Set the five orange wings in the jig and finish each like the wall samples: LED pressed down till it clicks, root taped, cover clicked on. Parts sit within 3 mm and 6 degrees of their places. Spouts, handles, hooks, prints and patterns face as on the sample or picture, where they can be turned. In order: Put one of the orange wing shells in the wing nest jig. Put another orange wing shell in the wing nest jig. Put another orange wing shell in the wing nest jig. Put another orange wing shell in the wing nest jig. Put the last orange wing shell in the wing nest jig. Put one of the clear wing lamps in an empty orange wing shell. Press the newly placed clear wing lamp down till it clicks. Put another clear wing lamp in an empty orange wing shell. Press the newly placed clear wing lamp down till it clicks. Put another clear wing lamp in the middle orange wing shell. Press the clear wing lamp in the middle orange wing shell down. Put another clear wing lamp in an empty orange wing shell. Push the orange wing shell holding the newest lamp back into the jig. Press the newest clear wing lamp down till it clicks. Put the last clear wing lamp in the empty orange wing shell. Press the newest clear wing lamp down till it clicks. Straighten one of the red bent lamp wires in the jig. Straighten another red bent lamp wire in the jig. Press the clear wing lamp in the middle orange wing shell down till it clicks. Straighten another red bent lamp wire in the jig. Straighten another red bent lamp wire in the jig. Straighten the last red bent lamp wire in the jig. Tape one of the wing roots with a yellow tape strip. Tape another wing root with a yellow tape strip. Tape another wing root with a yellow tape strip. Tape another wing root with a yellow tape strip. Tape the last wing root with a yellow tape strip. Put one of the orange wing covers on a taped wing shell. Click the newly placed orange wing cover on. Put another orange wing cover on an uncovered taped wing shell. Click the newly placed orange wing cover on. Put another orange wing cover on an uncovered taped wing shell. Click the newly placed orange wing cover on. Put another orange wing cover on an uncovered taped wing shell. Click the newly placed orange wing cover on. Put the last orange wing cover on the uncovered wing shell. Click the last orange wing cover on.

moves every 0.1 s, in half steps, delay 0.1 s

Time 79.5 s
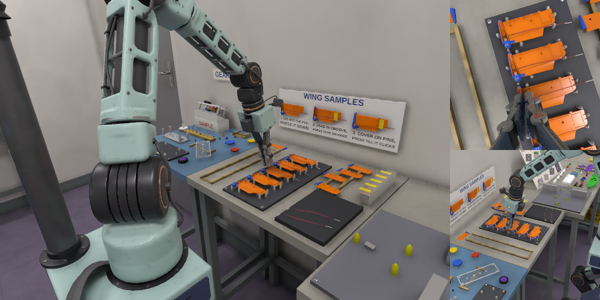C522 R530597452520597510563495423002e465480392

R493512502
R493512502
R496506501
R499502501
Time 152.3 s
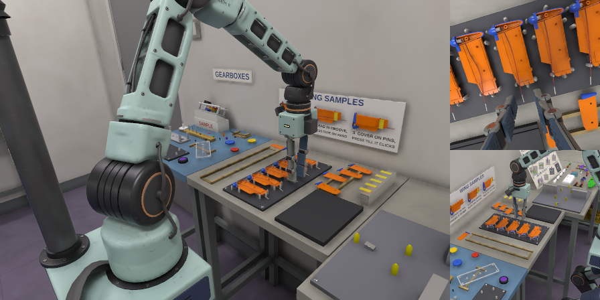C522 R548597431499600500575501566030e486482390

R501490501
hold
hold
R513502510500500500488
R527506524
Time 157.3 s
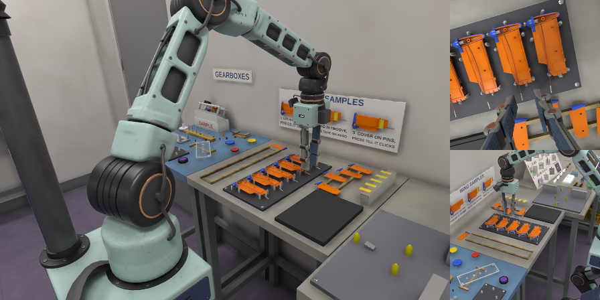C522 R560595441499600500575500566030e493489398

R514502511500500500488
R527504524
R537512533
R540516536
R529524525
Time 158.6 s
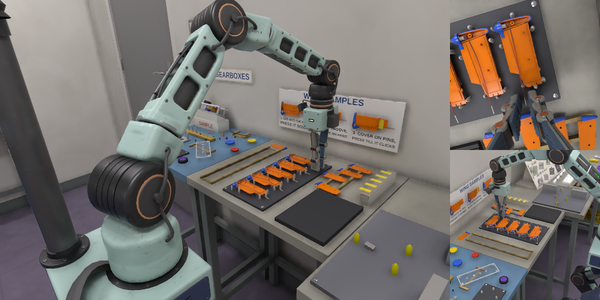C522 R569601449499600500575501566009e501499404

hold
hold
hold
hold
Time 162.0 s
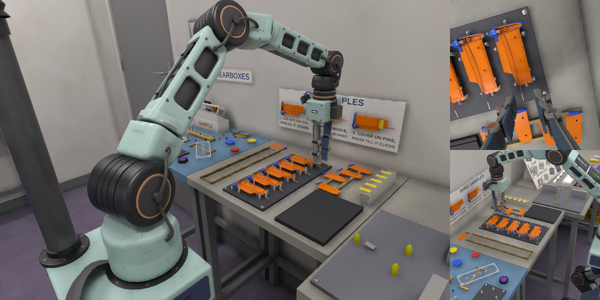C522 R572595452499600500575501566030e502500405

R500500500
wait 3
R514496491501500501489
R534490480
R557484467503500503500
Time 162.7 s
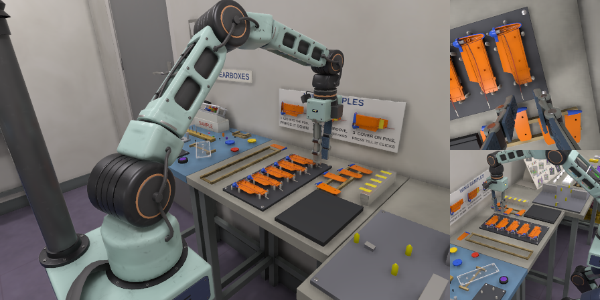C522 R573595451499600500575501566030e503500404

R576478456504500504500
R587480448506500506500
R590486448507500504500
R588494449507500504500
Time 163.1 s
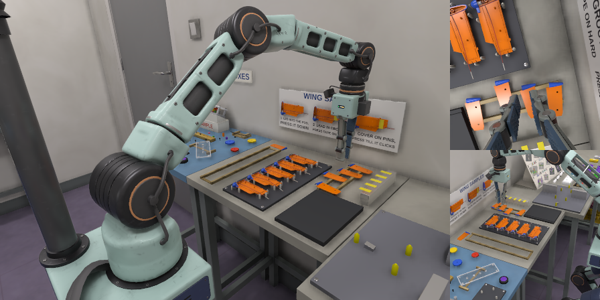C522 R588591442496600503575501566019e515505400

R583502452504500504500
R563510464503500503500
R541512478504500501500
R520506488503500500500
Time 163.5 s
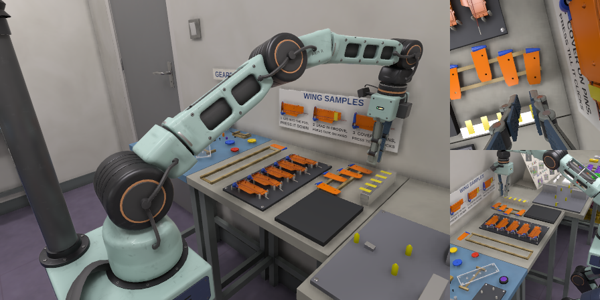C522 R605591432492599507575501566019e530518393

hold
hold
hold
hold
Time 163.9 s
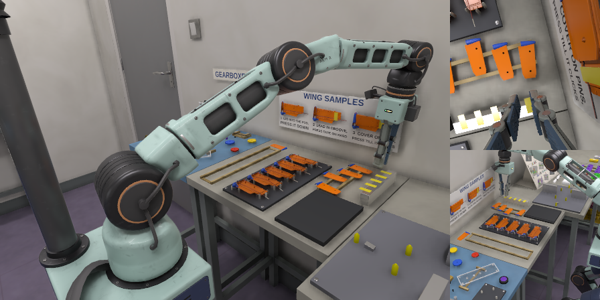C522 R608591431492599508575501566019e532520391

R503514500
R506526500
R504528499
R501522499e499508507
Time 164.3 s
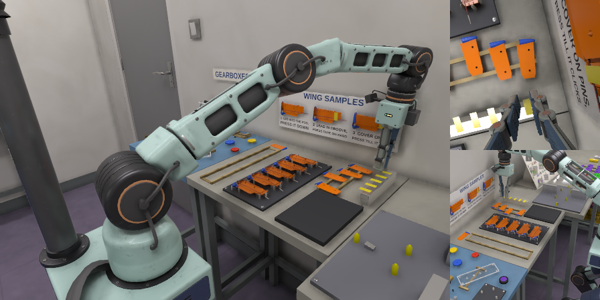C522 R609595431492599508575501566019e533522392

Re499504507
hold
R501498499
R501500499500502500490
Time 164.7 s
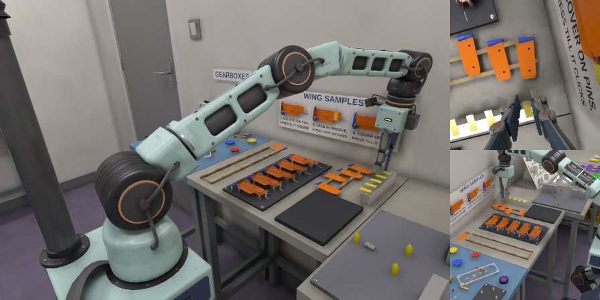C522 R609597431492599508575501566019e533523392

hold
R500500500500500500500
hold
hold
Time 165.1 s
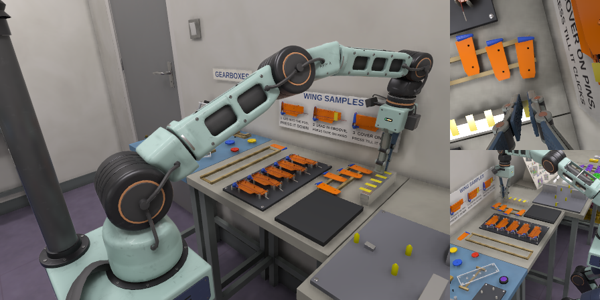C522 R609597431492599508576501566011e533523392

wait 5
R500498500
R499494501
R497488503500506500500
R494486506500512500500
R487488510501520501500
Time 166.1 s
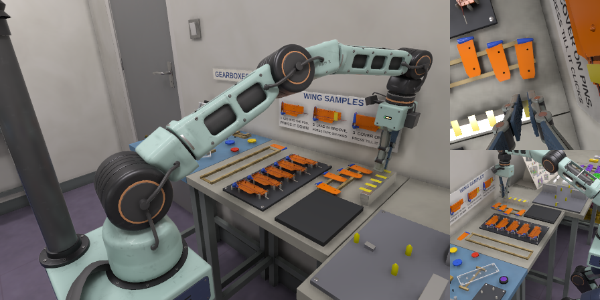C522 R608595431492599508578501563011e532522392

R480488517501528501500
R473492522501534501500
R466496526501534501500
R466498526501534499500
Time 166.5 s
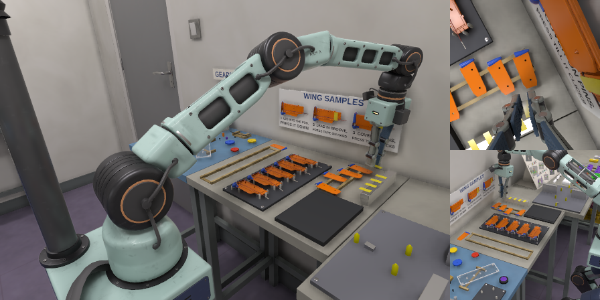C522 R604594435493599511589501545011e528516394

R466496526501536499500
R468496525501536501500
R468498525501534501500
R466500526501534501500
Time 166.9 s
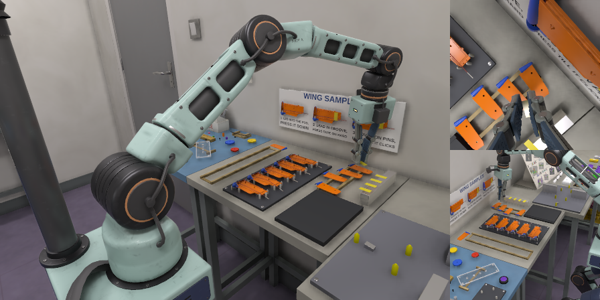C522 R596593441497599513598501519011e520508397

R466498526501536501500
R468498525501536501500e461482520
R466498526501534499500
R468498525501534499500
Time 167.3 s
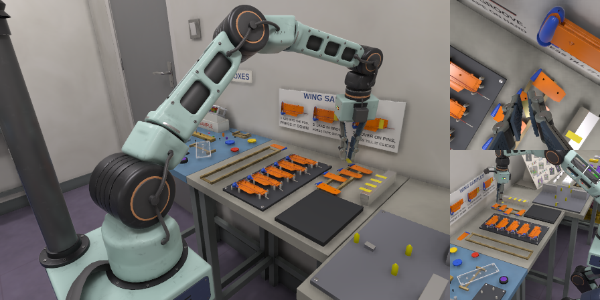C522 R589593446500599514600501492011e512504401

R468498525501534501500
R468500525501534501500
R466504526501534499500
R468502525501536499500
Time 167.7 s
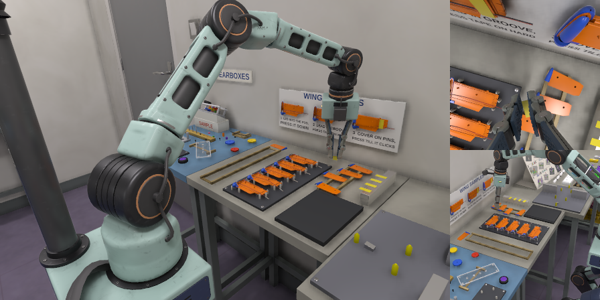C522 R581593452504599515594501467011e504500404

R468504525500536500500
R469508523500534500500
R468510525503534500500
R472510523503534500500
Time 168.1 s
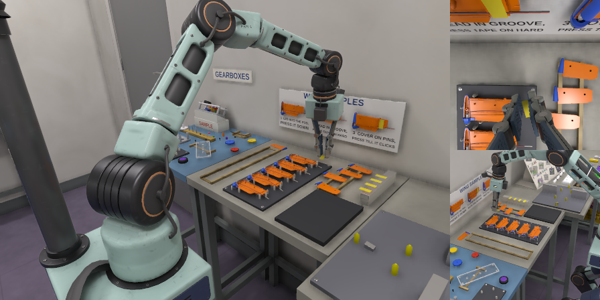C522 R574594457509599514582501443011e496498408

R473510522501530499500
R479510516500522500500
R486506512500514500500
R496504504500508500500
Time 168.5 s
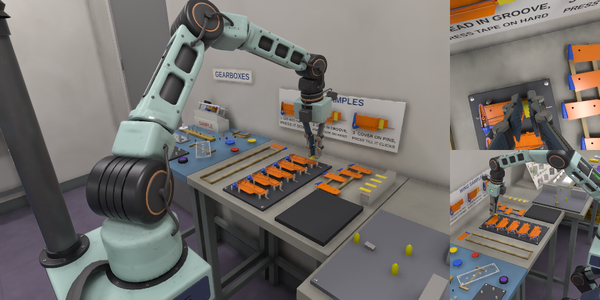C522 R569596461512599512569501427011e489498411

hold
hold
R499506499
R497512497
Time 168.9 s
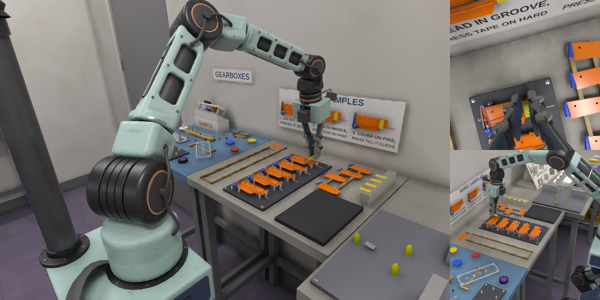C522 R569597461512599512567501426011e489498411

R497514497
R499510499
R500506500
hold
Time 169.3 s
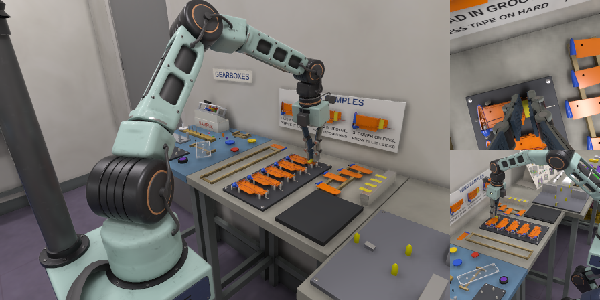C522 R568599461512599512567501426011e489499412

hold
R500500500500500500505
hold
hold
hold
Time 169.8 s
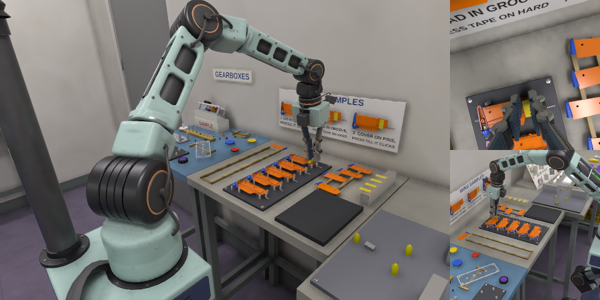C522 R568599461512599512567501426017e489499412

hold
hold
hold
R500494500
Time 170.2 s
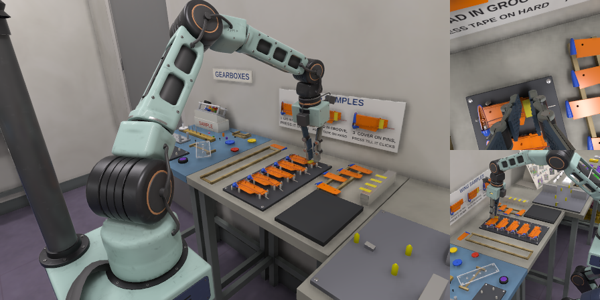C522 R568599461512599512567501426016e489499412

R499488499e492500503
R499490499e492500503
Re497500500
hold
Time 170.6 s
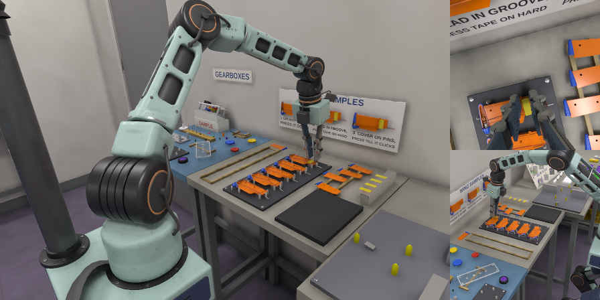C522 R568598460512599512567501426017e488499412

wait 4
R499500501
hold
hold
hold
R499500499496500504483
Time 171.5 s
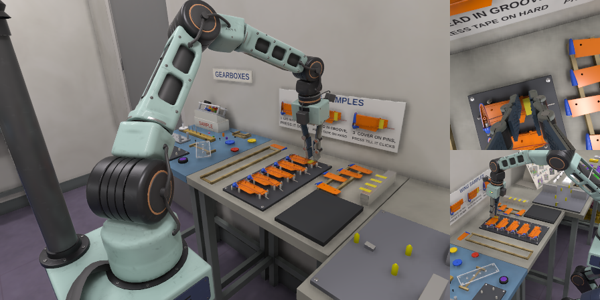C522 R568598461512599512567501426017e488499412

R496502496492500509500
R493506496489500512500
R493506496486500514500
R494506497487500513500
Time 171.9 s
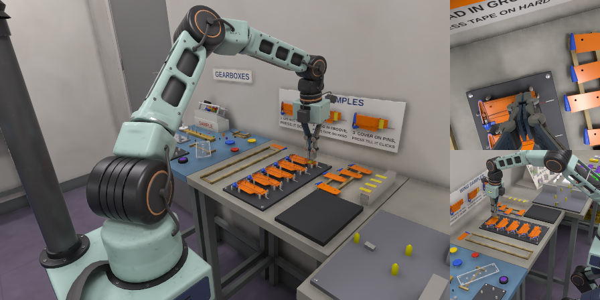C522 R567598460505600505567501426000e490501413

R494506497493500510500
R497506497497500506500
R500512500499500501500
R500518500
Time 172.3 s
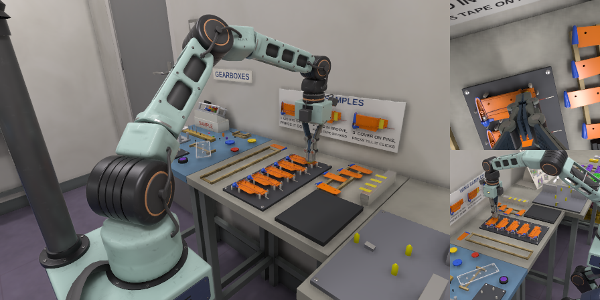C522 R566600459499600500567501426000e494506415

R500522500
R500530500
R500538500
R500540500
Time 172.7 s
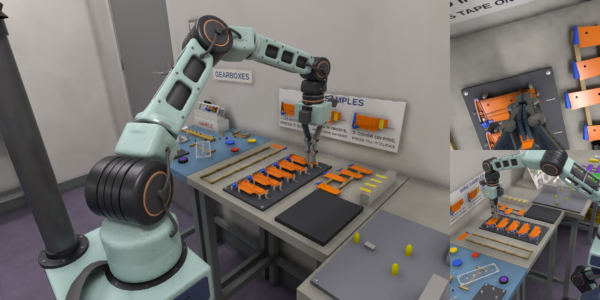C522 R566600459500600501567501426000e494507416

hold
hold
R500526500
R499512501
R499498501
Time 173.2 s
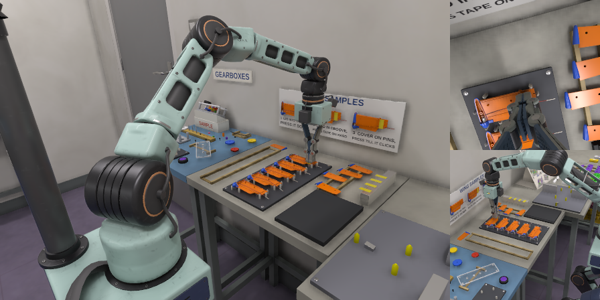C522 R566600459500600500567501426000e494507416

R500484500500500500513
R504476496500496500500
R510480490500488500500
R517490486501480499500
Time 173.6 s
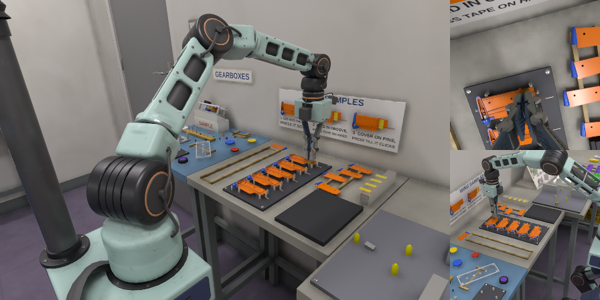C522 R566597459499600500568500427008e494505415

R522492480501472499500
R526492476501466499500
R529494473501466499500
R528494471503466500500e517494486
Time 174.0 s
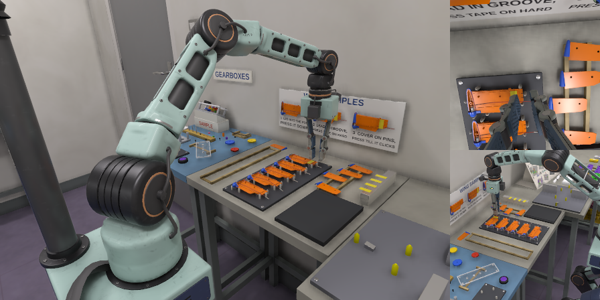C522 R571595455500600501581500442019e497503412

R526494473503464500500
R529494473501464499500
R529494473501464499500
R528494474501466499500
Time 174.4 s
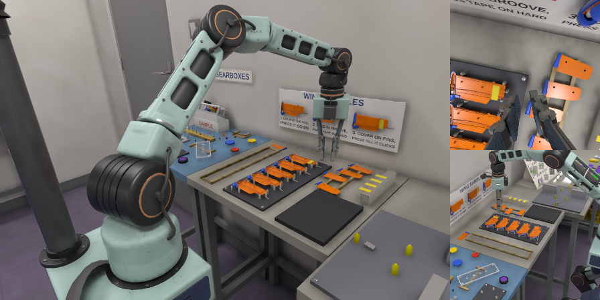C522 R577594449500600503594501466019e501502408

R528494474503466500500
R528494474503464500500
R528496471503464500500
R526496473503464500500
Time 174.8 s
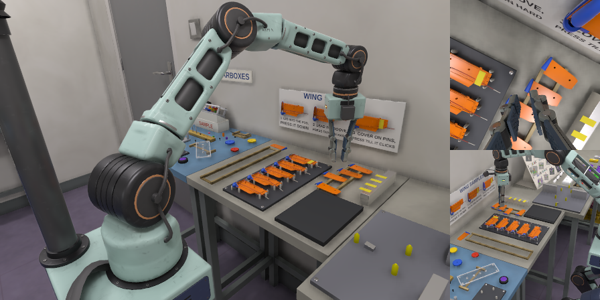C522 R584592443499600505600501492019e507502403

R529496473503466500500
R529498473503466500500
R526500473503466500500
R528498474501464499500
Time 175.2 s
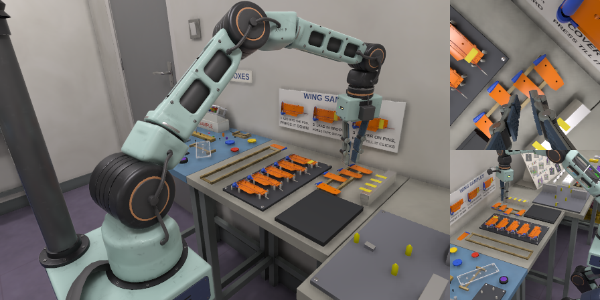C522 R590592437497600507598501519019e513502398

R529498473500464500500
R529500473501466501500
R526502473503466503500
R526500473503466500500
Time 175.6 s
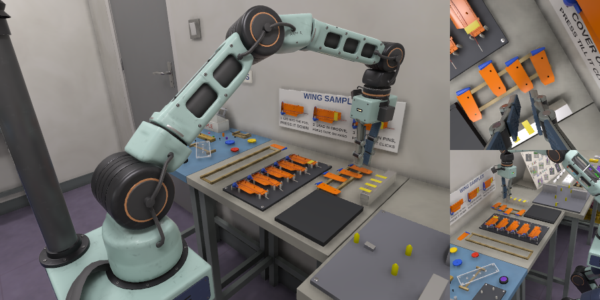C522 R596591432495600507590501544019e519505394

R524500476501470501500
R518502484501478501500
R513502490500484500500
R506500494500492500500
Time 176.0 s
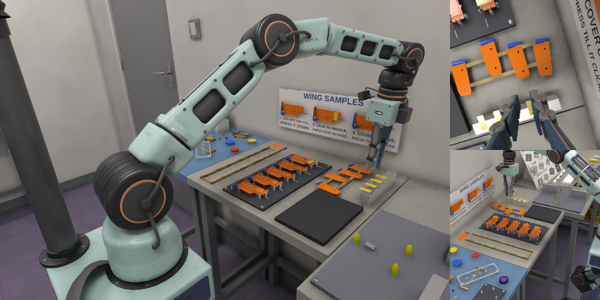C522 R601591427492599508578501563019e525509391

hold
hold
R500500500
R500502500
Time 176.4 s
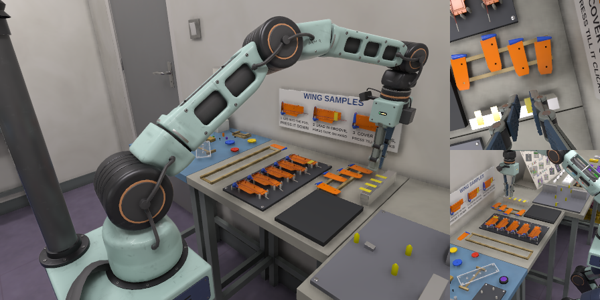C522 R602591426492599508575501566019e526510390

R503514500e499506507
R504526499e502510507
R504528499e501510504
R501520499
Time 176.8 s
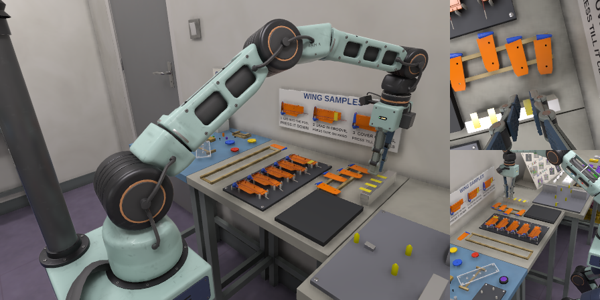C522 R602595426492599508575501566019e526511391

R500512500
hold
hold
R500500500501500499490
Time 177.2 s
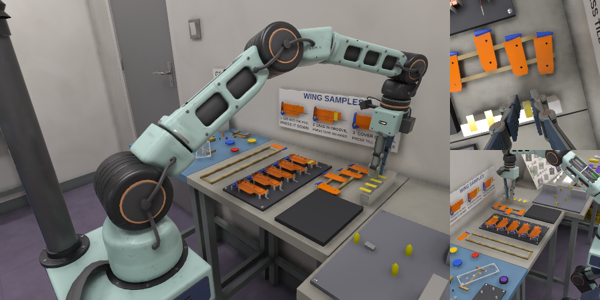C522 R603597425492599508575501566019e527512391

hold
hold
hold
hold
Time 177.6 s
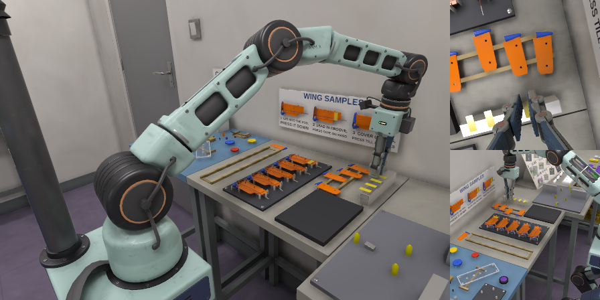C522 R603597426493599508575500566011e526511391

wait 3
R500496500
R499492501500502500500
R497488503500506500500
R494486506500512500500
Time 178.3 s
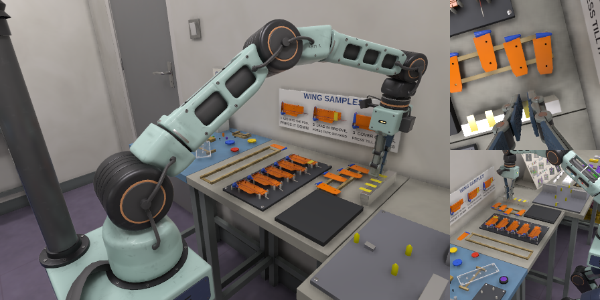C522 R602596426493599508576500565011e526511391

R487488510501520501500
R476488516501528501500
R468492519501532501500
R464496520501534501500
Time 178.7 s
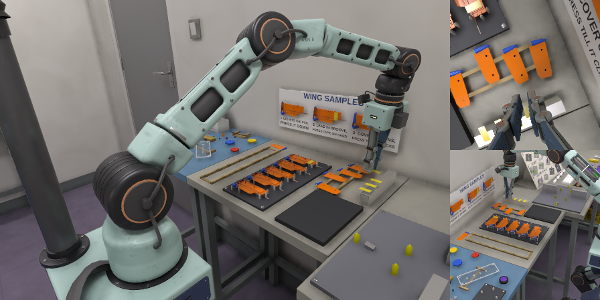C522 R599594428493599510586500551011e523507392

R464498520501534501500
R464498520500536500500
R464498520500536500500
R461498520501534501500
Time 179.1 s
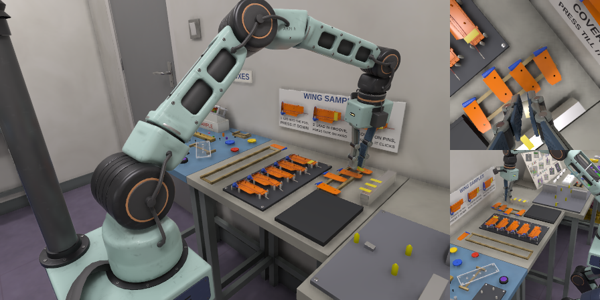C522 R590593433496599512597500526011e515501394

R461498520501534501500
R462496522501534501500
R462498522501536501500e458482515
R464498520503536500500
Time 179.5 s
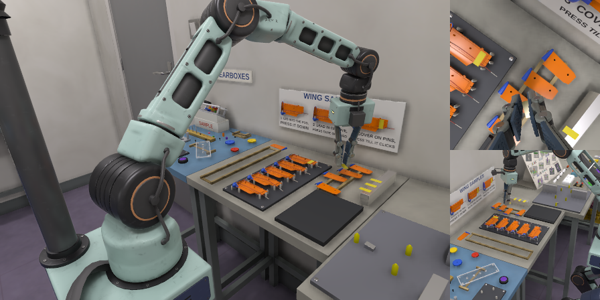C522 R582593437499599514600501500011e507495396

R462498522501534499500
R464498520500534500500
R462502522501536501500
R464502520501536501500
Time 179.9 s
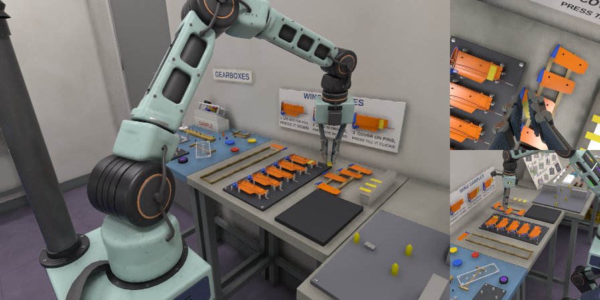C522 R574593442503599514596501473011e498492398

R462504522501534499500
R462506522501534499500
R464506520500534500500
R468508519500534500500
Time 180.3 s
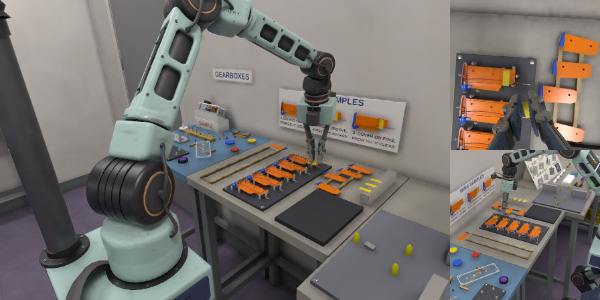C522 R565594446508599514586501448011e489489400

R466512520501534499500
R469512517503530500500
R476508513501522501500
R485506507500516500500
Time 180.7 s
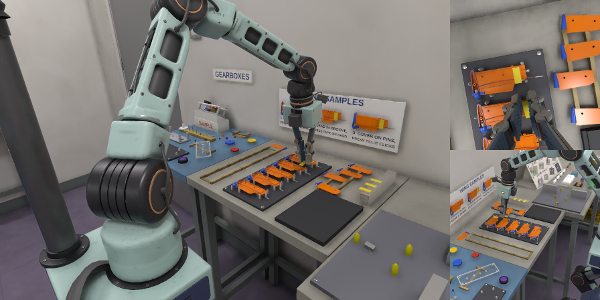C522 R558596450511599513571501429011e482489403

hold
hold
hold
hold
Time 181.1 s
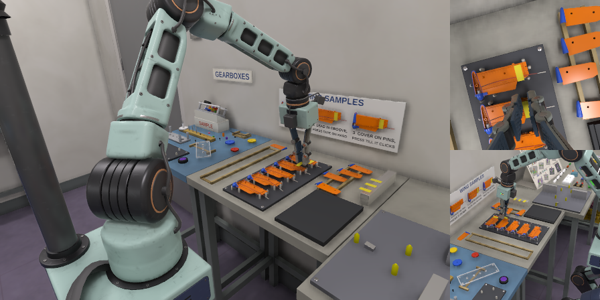C522 R557597451512599512567501426011e480489404

R500506500
R500512497
R500514497
R500510500
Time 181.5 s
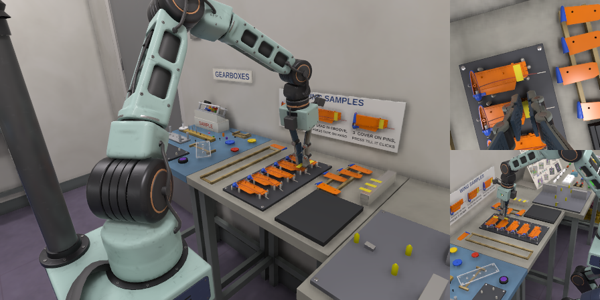C522 R557598451512599512567501426011e480489404

hold
hold
hold
R500500500500500500505
hold
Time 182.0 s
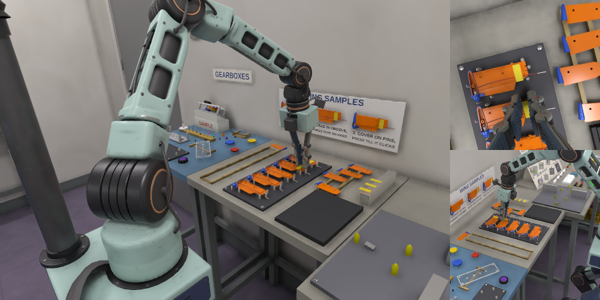C522 R557599451512599512567501426011e481489404

hold
hold
hold
hold
R499498499
